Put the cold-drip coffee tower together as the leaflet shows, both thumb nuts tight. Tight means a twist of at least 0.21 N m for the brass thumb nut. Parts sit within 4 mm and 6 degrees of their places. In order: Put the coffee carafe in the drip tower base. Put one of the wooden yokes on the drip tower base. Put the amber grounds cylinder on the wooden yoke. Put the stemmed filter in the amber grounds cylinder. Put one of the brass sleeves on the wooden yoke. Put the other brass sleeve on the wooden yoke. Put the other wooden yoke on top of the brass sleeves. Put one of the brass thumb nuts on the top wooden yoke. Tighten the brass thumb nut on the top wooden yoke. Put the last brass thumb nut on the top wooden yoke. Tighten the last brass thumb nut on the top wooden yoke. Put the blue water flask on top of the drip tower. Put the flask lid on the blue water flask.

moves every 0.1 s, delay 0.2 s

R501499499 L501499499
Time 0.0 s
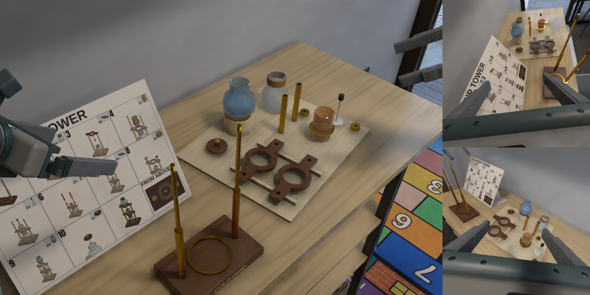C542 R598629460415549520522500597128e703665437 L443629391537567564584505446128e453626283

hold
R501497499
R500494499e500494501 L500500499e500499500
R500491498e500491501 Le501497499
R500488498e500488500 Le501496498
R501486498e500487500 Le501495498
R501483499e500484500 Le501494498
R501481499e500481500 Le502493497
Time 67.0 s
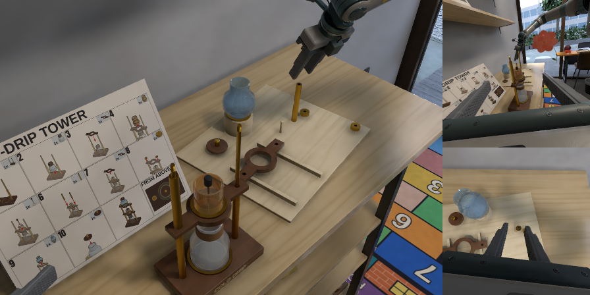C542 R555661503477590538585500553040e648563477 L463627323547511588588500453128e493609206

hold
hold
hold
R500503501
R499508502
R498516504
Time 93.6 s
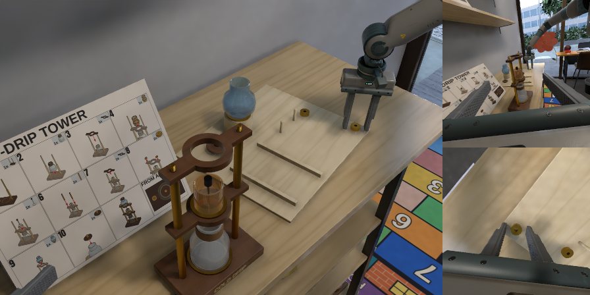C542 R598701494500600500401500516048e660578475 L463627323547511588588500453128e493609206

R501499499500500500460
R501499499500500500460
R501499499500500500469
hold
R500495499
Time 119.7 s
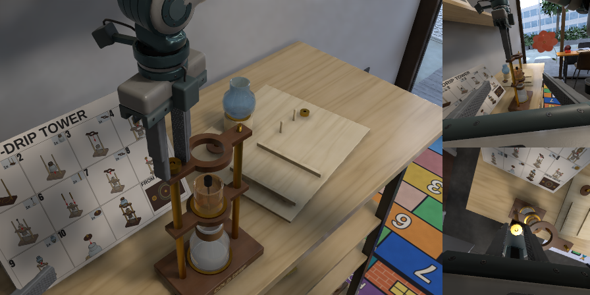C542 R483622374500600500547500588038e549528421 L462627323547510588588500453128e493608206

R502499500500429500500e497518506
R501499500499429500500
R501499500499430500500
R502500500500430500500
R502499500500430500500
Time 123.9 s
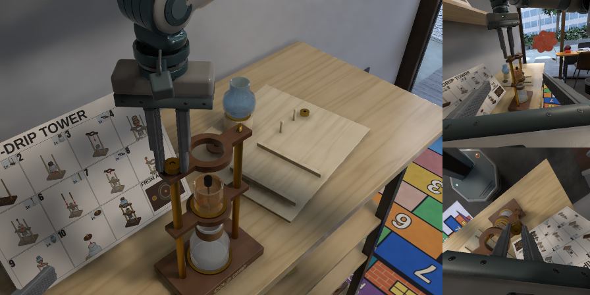C542 R483622374500600500401500516025e548542428 L462627323547510588588500453128e493608206

R501499500500570500500
R501499500500570500500
R501499500500570500500
R501499500500569500500
R501499500500569500500e499484489
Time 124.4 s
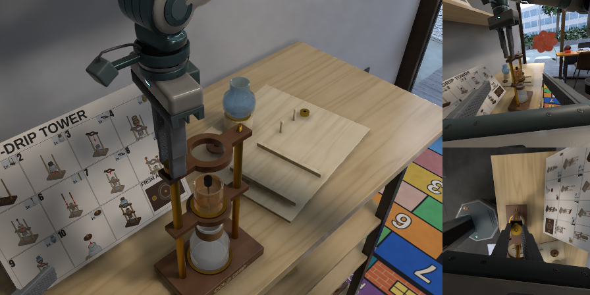C542 R483623374500600500458500591025e548537426 L462627323547510588588500453128e493609206

R501499500500569500500
R501499500500569500500
R501499500500569500500
R501499500500569500500
R501499500500570500500
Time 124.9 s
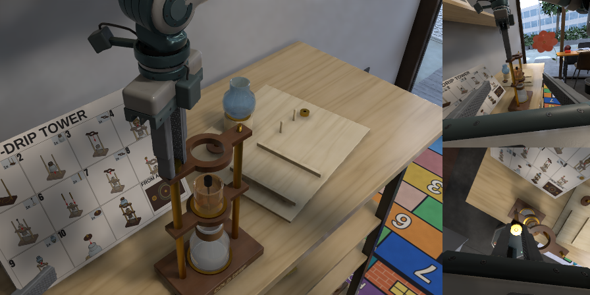C542 R483623374500600500543500590025e549530423 L462627323547510588588500453128e493609206

R501499500500570500500e499481481
R501499500500569499500
R502499500500569499500
R502499500501566499500
R502499500501551500500
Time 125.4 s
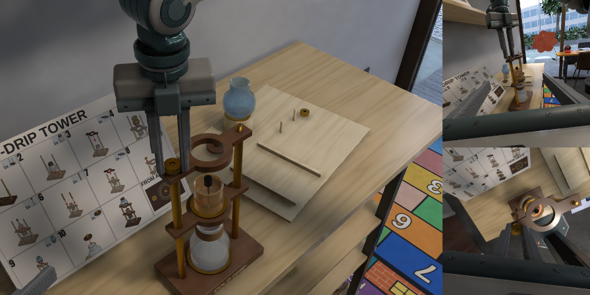C542 R483623374500600500600500505025e549522417 L462627323547510588588500453128e493609206

R502499500501532500513
R502499500500516500500
hold
hold
hold
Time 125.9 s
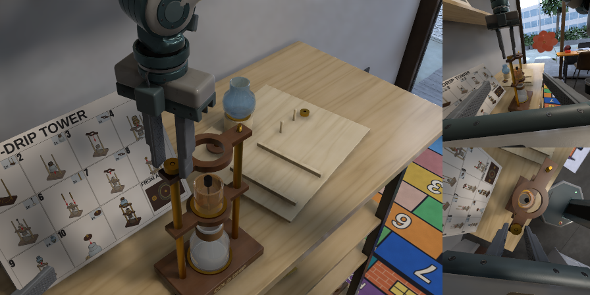C542 R482623374500600500587500451038e549516411 L462627322547510588588500453128e493609206

hold
R501499501500492500500
R501499501500482500500
R502499501500464500500
R502499501500448500500
R502499501500437500500
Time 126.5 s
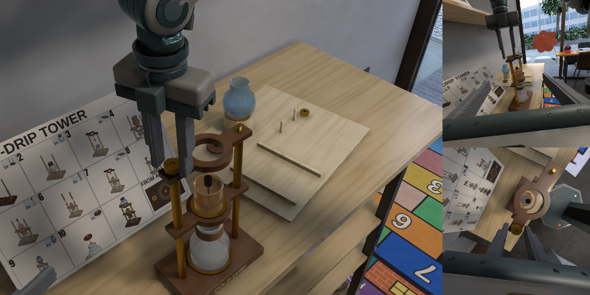C542 R482623374500600500592500460038e549516412 L462627322547510588588500453128e493609206

R502499501500432500500
R502499500500430501500
R502499500500430501500
R502499500500430500500
R501499500500430500500e497520510
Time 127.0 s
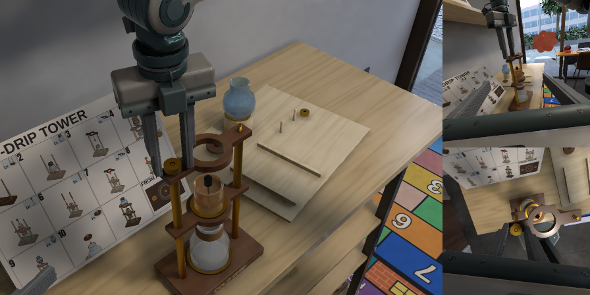C542 R483623374500600500589500547038e549524419 L462627323547510588588500453128e493609206

R501500500500430500500
R502499500499430500500
R502499500499429500500
R502499501500429500500
R502499501500429500500
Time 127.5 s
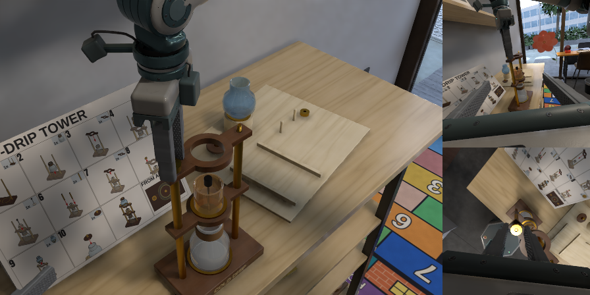C542 R482623374500600500519500598038e548532424 L462627323547510588588500453128e493608206

R501499500500430500500e498515504
R501499500500430500500
R502500500500430500500
R502500500499429500500
R502499500499429500500
